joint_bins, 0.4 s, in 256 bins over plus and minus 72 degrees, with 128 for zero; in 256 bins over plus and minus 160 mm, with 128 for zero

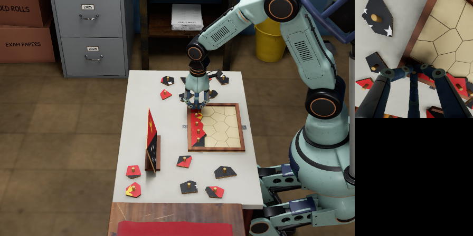R joints 20 10 116 7 41 -112, 403 -139 30, 0 0 -100, 6 100 0, 4, tips 0 -10 146, 8 5 146, -9 6 146. Torso joints 22. Base. Camera 486 1253 1178, -1 -75 -66, -100 0 1

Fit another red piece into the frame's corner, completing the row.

128 129 128 128 127 127 0 128 118 133 139 134 136 117 135 135 128 128 128 128
